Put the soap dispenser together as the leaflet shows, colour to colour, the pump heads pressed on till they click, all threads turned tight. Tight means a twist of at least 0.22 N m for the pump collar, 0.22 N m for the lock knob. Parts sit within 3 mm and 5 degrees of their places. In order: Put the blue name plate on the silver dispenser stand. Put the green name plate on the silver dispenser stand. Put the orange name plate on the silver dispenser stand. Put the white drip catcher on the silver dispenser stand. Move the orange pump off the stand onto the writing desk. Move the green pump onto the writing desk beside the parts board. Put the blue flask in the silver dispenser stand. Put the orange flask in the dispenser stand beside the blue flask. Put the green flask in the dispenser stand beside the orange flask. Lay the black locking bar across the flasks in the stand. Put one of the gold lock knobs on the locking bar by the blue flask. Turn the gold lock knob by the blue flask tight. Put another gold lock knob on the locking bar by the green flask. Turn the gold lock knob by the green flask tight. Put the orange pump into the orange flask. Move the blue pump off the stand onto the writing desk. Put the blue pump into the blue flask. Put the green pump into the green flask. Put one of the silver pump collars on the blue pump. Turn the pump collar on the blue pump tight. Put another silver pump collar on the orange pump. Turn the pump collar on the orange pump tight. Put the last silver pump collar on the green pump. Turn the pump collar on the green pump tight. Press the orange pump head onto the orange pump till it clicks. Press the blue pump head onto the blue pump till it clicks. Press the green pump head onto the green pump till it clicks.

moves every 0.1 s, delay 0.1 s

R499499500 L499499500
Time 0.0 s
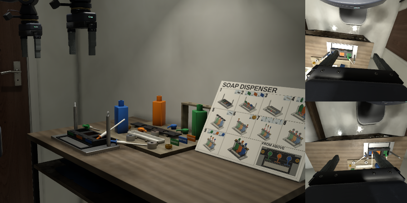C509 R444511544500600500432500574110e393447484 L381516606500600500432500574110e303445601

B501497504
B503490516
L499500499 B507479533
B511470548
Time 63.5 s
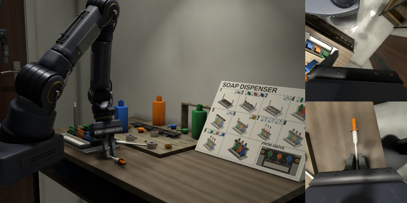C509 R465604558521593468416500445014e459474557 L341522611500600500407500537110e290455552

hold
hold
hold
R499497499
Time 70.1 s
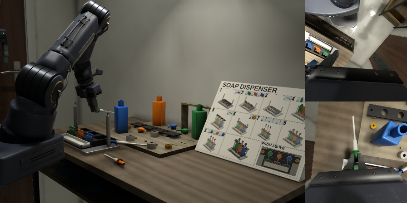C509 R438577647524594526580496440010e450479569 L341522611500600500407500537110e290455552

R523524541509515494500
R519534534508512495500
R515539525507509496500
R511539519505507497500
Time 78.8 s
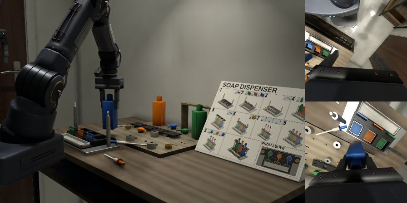C509 R456569614501600501407500537050e451464550 L341522611500600500407500537110e290455552

R485497465500531500500
R490501477500521500500
R494505485500513500500
R498507493e503501501
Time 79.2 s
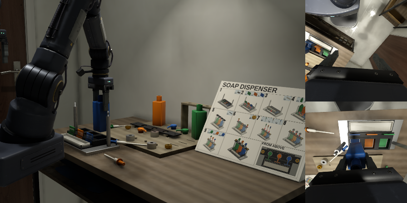C509 R450568600500600501432500574050e446458541 L341522611500600500407500537110e290455552

R500508497500502500500
R500506499
R499503499
R500501499
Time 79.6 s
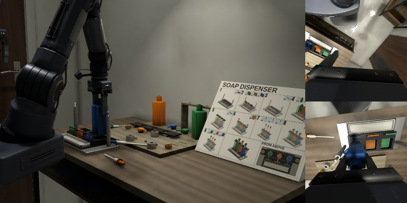C509 R449571598500600500436500577050e447458541 L341522611500600500407500537110e290455552

hold
hold
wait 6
R499501499
R499503499
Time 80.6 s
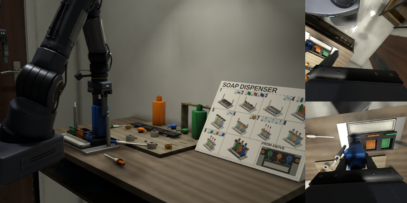C509 R449571598500600500436500577050e447458542 L341522611500600500407500537110e290455552

R500504499
R500504499
R500505499
R500505499
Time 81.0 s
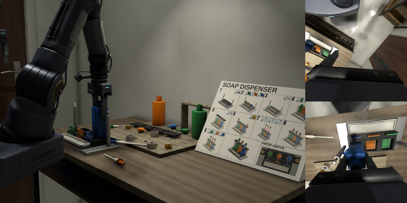C509 R449573598500600500436500577050e447459543 L341522611500600500407500537110e290455552

R500505500
R500505500
R500505499
R500505499
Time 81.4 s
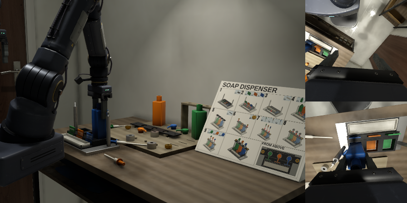C509 R449576599500600500436500577050e447460545 L341522611500600500407500537110e290455552

R500505499
R500505499
R499505499
R499506499
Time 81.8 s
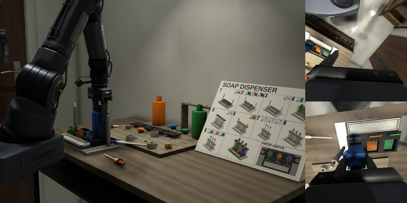C509 R449578598500600500436500577050e448460546 L341522611500600500407500537110e290455552

hold
R500502499
hold
hold
R500500499500500500510
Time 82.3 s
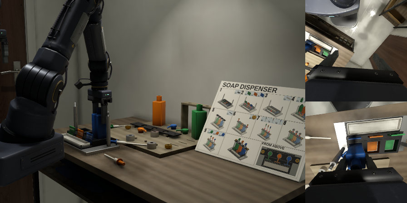C509 R449580598500600500436500577050e448461548 L341522611500600500407500537110e290455552

R500500499500500500508
hold
hold
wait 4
R500496499
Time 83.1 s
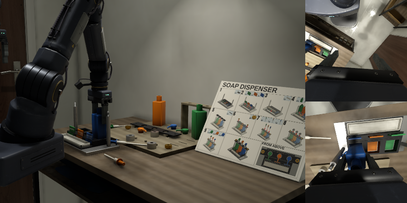C509 R449580598500600500436500577058e448461548 L341522611500600500407500537110e290455552

R500492499
R500485500
R500479501
R503472504501499499500
